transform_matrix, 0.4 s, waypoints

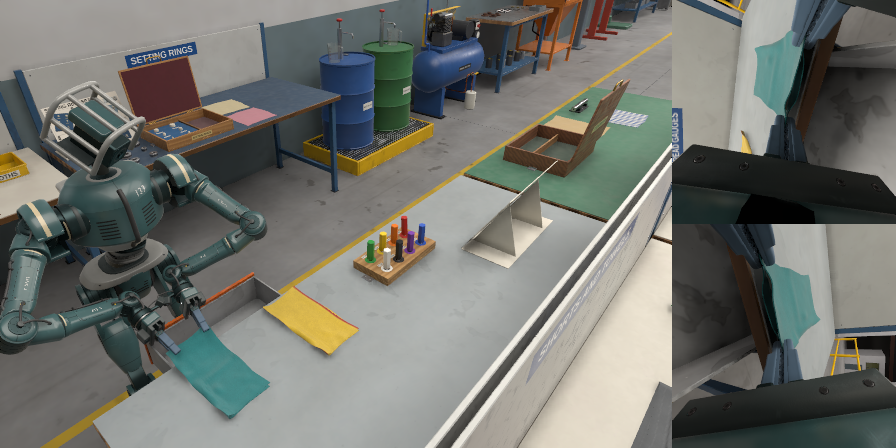R 437 -82 853, 88 17 -45, 45 3 89, 3. L 425 25 856, 89 -10 -45, -45 -1 -89, 3. Base. Camera 1451 -398 1889, -60 59 -54, 71 70 -3
right matrix: -0.165 0.451 0.877 0.437 0.985 0.035 0.167 -0.082 0.045 0.892 -0.450 0.853; gripper: 0.003
left matrix: -0.088 -0.452 0.888 0.425 -0.994 -0.013 -0.105 0.025 0.059 -0.892 -0.448 0.856; gripper: 0.003
base: 0.000 0.000 0.000

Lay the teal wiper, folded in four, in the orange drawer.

right matrix: -0.111 0.818 0.565 0.415 0.989 0.032 0.147 -0.068 0.102 0.574 -0.812 1.009; gripper: 0.000
left matrix: -0.044 -0.813 0.581 0.409 -0.992 -0.032 -0.120 0.038 0.116 -0.581 -0.805 1.015; gripper: 0.000
